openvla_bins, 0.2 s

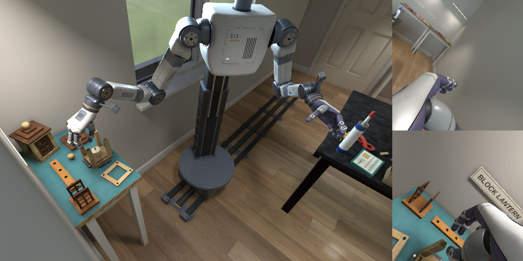R -437 47 836, -19 74 64, -53 47 -70, 28, tips 15 26 125, 24 68 126, 6 69 126, -10 40 66, -21 39 60. L 475 -15 782, -55 64 -53, -83 -43 35, 96, tips 15 12 123, 21 -106 124, 4 -106 125, -13 -107 122, -28 -104 102. Base. Camera 815, 8 -71 -70

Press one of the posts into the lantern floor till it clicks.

127 132 133 125 131 124 75 128 128 128 128 128 128 128 128 128 128 128 128 128 128 128 128 128 128 128 128 128 255 128 128 128 128 128 128 128 128 128 128 128 128 128 128 128 128 128 128
